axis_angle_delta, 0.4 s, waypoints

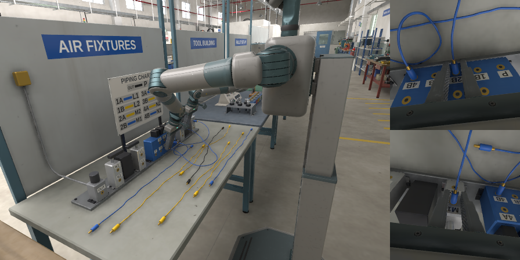R 688 -218 937, 36 0 -93, -1 100 0, 23. L 689 -3 881, 34 0 -94, 0 100 -1, 23. Base. Camera -47 1017 1448, 44 -83 -35, -89 -45 -5

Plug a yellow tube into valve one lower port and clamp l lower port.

right position: -2.0 0.3 3.1; rotation: 0.01 0.00 -1.00 9.3; gripper: 2.6
left position: -2.6 2.8 5.9; rotation: 0.00 -0.01 1.00 4.3; gripper: 2.6
